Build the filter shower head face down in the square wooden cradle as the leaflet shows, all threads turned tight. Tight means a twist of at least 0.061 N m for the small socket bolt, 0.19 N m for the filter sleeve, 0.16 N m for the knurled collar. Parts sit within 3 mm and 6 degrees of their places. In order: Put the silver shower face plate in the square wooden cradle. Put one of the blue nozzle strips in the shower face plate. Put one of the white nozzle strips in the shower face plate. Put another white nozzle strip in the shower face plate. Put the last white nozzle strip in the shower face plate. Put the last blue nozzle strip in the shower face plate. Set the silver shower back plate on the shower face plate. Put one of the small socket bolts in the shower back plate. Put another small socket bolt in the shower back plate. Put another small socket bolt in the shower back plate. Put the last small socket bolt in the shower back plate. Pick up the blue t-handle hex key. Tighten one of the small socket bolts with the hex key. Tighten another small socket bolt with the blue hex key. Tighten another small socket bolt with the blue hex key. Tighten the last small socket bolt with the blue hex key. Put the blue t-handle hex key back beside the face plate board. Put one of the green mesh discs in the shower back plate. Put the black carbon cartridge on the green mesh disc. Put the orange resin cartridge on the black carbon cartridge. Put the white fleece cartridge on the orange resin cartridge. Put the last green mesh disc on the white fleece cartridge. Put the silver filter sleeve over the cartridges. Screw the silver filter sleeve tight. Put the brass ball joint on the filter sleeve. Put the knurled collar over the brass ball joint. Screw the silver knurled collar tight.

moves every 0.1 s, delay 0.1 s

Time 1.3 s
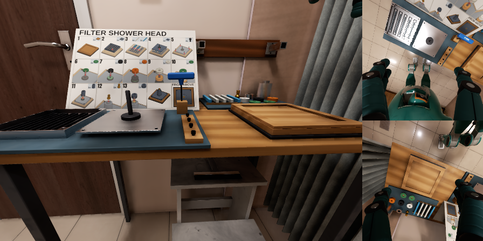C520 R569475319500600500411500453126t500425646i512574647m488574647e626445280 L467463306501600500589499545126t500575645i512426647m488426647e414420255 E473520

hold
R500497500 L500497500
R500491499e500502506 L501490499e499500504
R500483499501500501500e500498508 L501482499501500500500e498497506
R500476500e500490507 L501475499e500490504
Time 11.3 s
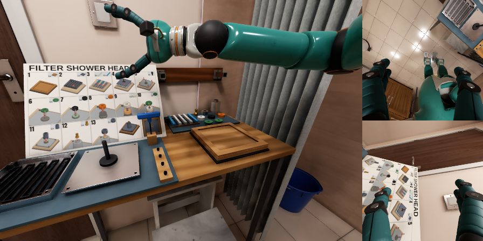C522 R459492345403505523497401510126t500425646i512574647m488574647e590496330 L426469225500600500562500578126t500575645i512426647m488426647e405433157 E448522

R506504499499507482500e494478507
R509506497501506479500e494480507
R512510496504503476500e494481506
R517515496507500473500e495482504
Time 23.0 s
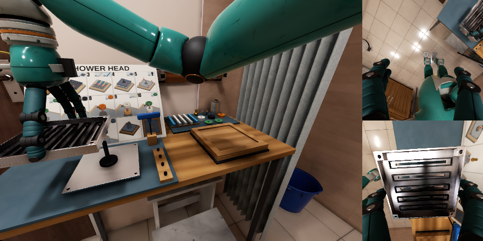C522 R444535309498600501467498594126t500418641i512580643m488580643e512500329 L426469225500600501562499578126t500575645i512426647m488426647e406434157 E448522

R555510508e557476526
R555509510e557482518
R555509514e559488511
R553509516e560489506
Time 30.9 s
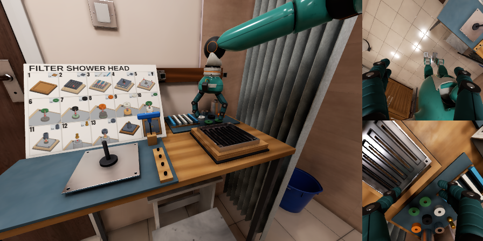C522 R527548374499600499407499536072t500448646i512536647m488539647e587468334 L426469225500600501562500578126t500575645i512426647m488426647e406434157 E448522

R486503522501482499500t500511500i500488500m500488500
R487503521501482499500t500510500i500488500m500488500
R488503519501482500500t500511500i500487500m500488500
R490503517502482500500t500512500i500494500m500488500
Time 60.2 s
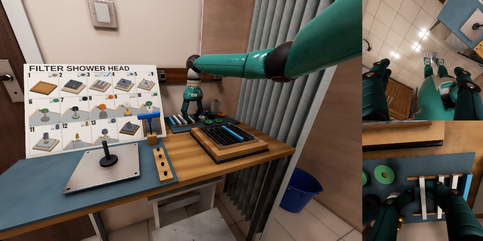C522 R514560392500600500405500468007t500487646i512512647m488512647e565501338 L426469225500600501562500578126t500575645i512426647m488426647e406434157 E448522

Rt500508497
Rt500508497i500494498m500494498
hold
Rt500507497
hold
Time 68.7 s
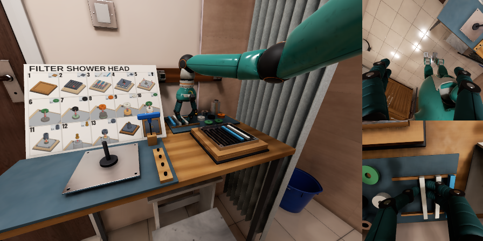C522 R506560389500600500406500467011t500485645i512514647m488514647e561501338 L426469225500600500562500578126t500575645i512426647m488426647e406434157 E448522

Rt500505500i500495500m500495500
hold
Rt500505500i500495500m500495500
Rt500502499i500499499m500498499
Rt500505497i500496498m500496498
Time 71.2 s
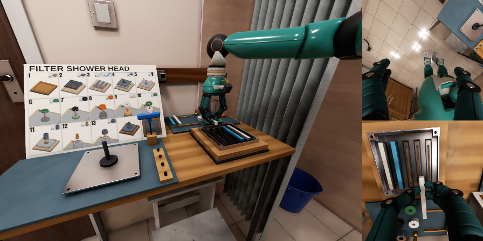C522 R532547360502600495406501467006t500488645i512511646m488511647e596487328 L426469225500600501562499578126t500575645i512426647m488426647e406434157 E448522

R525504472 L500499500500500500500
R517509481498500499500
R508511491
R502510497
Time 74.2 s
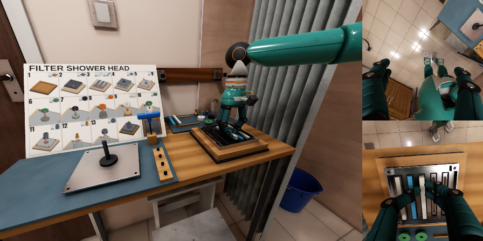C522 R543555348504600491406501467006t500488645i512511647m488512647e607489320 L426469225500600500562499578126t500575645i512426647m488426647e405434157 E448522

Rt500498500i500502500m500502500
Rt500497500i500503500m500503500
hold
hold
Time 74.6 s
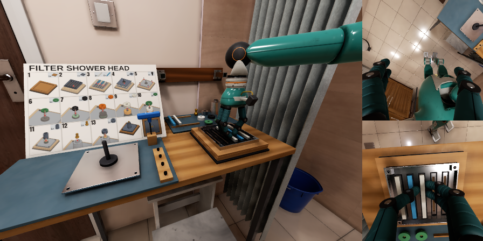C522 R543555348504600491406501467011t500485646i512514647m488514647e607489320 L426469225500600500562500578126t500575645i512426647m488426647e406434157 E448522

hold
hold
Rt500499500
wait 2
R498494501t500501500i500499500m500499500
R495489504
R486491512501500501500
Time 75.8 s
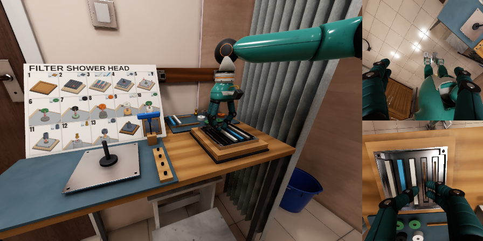C522 R534552356503600493406501467012t500485646i512514647m488514647e598488327 L426469225500600500562500578126t500575645i512426647m488426647e405434157 E448522

R459499536503500502500
R458499536503499502500
R459499536
R460501534503500501500
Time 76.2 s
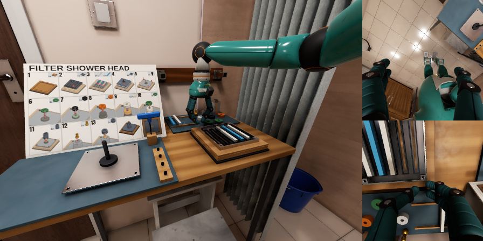C522 R517552372502600496406500467012t500485646i512514647m488514647e579495335 L426469225500600500562500578126t500575645i512426647m488426647e405433157 E448522

R463503531503500501500
R471505524503500501500
R481507517503500501500
R491506509
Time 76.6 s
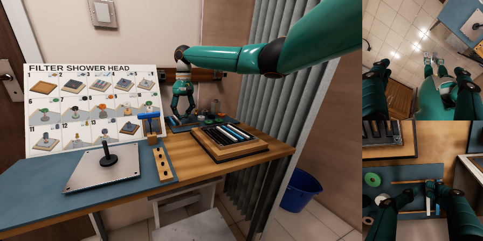C522 R502553384501600498406500467012t500485646i512514647m488514647e559499339 L426469225500600500562500578126t500575645i512426647m488426647e406433157 E448522

R497502503
hold
hold
R500505501
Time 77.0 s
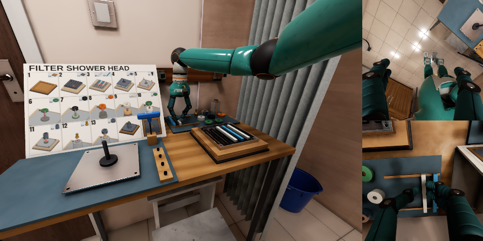C522 R499554387500600500406500467012t500485646i512514647m488514647e556499339 L426469225500600500562500578126t500575645i512426647m488426647e405433157 E448522

R500509501500500501500
R500509500
R500506501
R501505501
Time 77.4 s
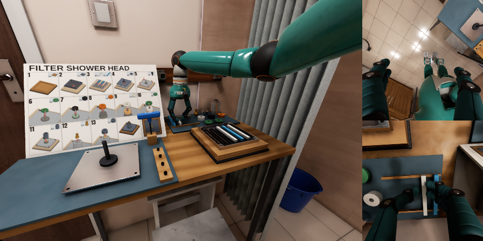C522 R499557387500600500406500467012t500485646i512514647m488514647e556500339 L426469225500600500562499578126t500575645i512426647m488426647e405434157 E448522

R501504500
R501504500
R501503500
R500502500
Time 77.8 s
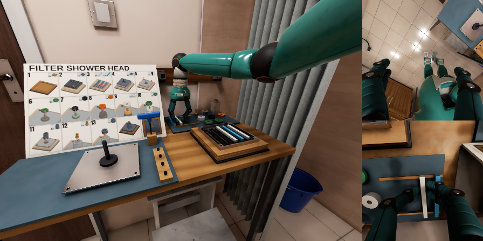C522 R500559387500600500406500467012t500485646i512514647m488514647e556501339 L426469225500600500562499578126t500575645i512426647m488426647e405434157 E448522

hold
Rt500505500i500495500m500495500
Rt500506500i500494500m500494500
Rt500506500i500494500m500494500
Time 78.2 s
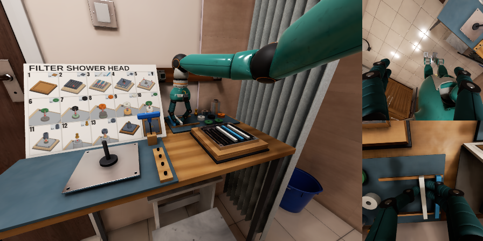C522 R500559387500600500406500467008t500487646i512512647m488512647e556501339 L426469225500600500562499578126t500575645i512426647m488426647e406434157 E448522

Rt500503499i500498499m500497499
Rt500506497i500496498m500495498
Rt500508496i500494497m500494497
hold
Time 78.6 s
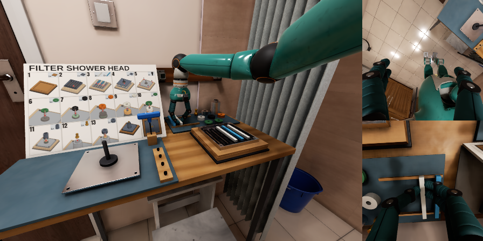C522 R500559387500600500406500467006t500488646i512511647m488511648e556501339 L426469225500600500562499578126t500575645i512426647m488426647e405434157 E448522

hold
R501496500t500507497
R501493500
R502491498
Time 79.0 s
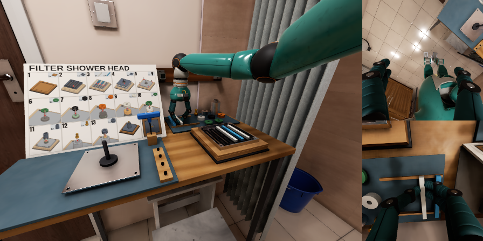C522 R500558387500600500406500467005t500488646i512511647m488511647e556501339 L426469225500600500562500578126t500575645i512426647m488426647e405434157 E448522

R503491495
R509492487499500499500
R516493478498501499500
R524492468498501499500
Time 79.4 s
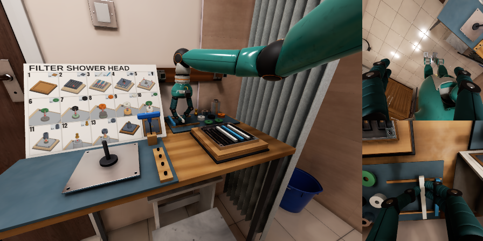C522 R502555383500600500406500467005t500488646i512511647m488511647e560500339 L426469225500600500562499578126t500575645i512426647m488426647e406433157 E448522

R529491461497500499500
R531490457497500499500
R532489456496500498500
R532490455496500498500
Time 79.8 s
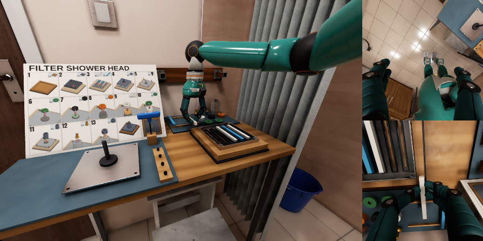C522 R514551366502600497405500468005t500488646i512511647m488511647e577497336 L426469225500600500562499578126t500575645i512426647m488426647e405434157 E448522

R532492456
R529496459497501499500e534484484
R525500464496501498500e527491485
R517507476
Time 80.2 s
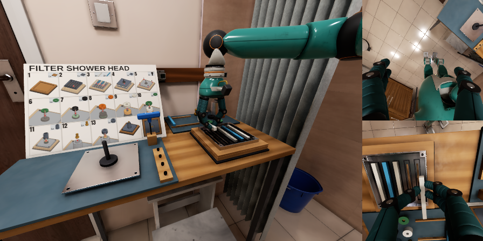C522 R527548348504600493405501468005t500488646i512511647m488511647e594488330 L426469225500600501562499578126t500575645i512426647m488426647e405434157 E448522

R510511487498500499500
R504511495
R501508499
hold
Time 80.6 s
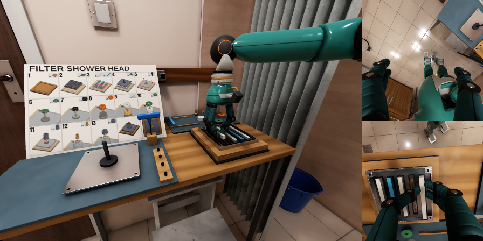C522 R531552343505599491405502468005t500488646i512511647m488511647e599489326 L426470225500600500562500578126t500575645i512426647m488426647e406434157 E448522

hold
hold
R499502501
R499504502
hold
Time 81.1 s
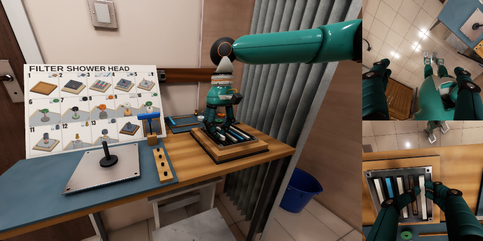C522 R531553343505599491405502468005t500488646i512511647m488511647e599490326 L426469225500600500562500578126t500575645i512426647m488426647e406434157 E448522

hold
R500501500
hold
hold
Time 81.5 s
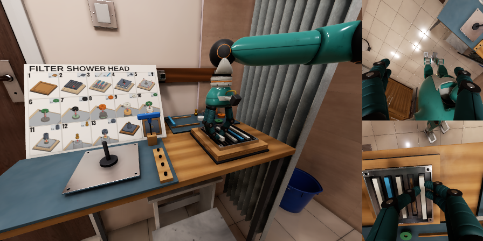C522 R531554344505599491405502468005t500488646i512511647m488511647e599490326 L426469225500600500562500578126t500575645i512426647m488426647e406434157 E448522

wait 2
R501501500
R501503500
R500504500
R499503500
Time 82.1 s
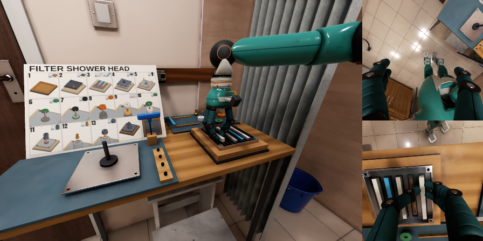C522 R531555344505599491405502468005t500488646i512511647m488511647e599490326 L426469225500600500562499578126t500575645i512426647m488426647e406434157 E448522

R499501501
hold
R500500501
hold
hold
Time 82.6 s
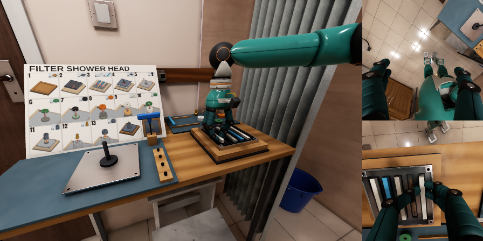C522 R531555344505599491405502468005t500488646i512511647m488511647e599491326 L426469225500600500562499578126t500575645i512426647m488426647e406434157 E448522

Rt500505498i500496498m500496498
Rt500502499i500499499m500498499
Rt500499500i500501500m500501500
Rt500498500i500502500m500502500
Rt500497500i500503500m500503500
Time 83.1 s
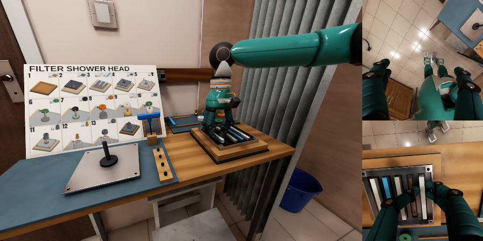C522 R531555344505599491405502468008t500487646i512512647m488512647e598491326 L426469225500600500562499578126t500575645i512426647m488426647e406434157 E448522

Rt500496500i500504500m500504500
Rt500497500m500504500
Rm500504500
Rm500504501
Rm500504501
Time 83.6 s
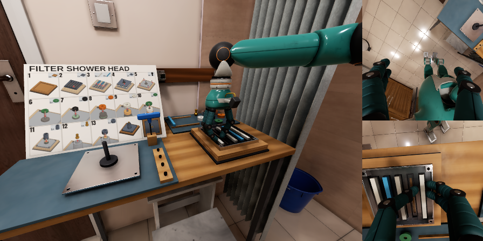C522 R531555344505599491405502468015t500483646i512516647m488514646e598491326 L426469225500600500562500578126t500575645i512426647m488426647e406434157 E448522

Rm500504501
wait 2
R498495501t500502499i500498499m500500501
R496490504500499501500
R489491513m500498500
R481497521501500501500t500501500i500499500
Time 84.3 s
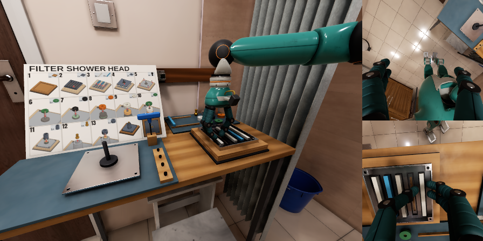C522 R530553345504599491405501468014t500484645i512515646m488516647e598490327 L426469225500600500562500578126t500575645i512426647m488426647e406434157 E448522

R473500529502500502500
R469500534502500503500
R466499538502500503500
R465499539503500503500
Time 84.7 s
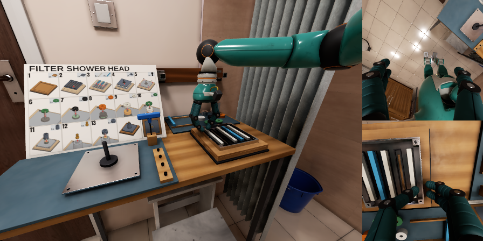C522 R520552356502600493405499468012t500485645i512514646m488514647e587494332 L426469225500600500562500578126t500575645i512426647m488426647e406434157 E448522

R464499539
R465500538502500502500
R467502536503499502500
R470503533503499503500
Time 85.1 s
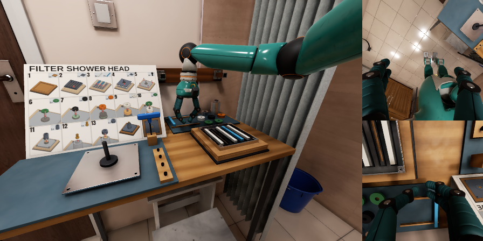C522 R504552373498600494405497468012t500485645i512514646m488514647e569499337 L426469225500600500562500578126t500575645i512426647m488426647e406434157 E448522

R476506526503500503500
R484508519
R492506510502500501500
hold
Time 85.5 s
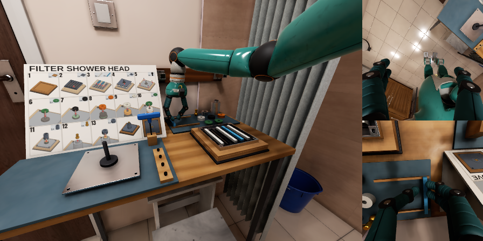C522 R494555384495600497406495467012t500485645i512514646m488514647e554500339 L426469225500600500562500578126t500575645i512426647m488426647e406434157 E448522

hold
hold
R499506499500501500500
R497510498
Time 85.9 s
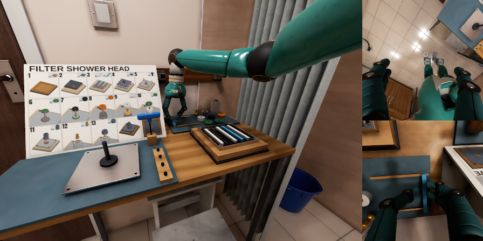C522 R493555385495600498406495467012t500485645i512514646m488514647e554501339 L426469225500600500562500578126t500575645i512426647m488426647e406434157 E448522

R497510498
R498507500
R499506500
R500504500
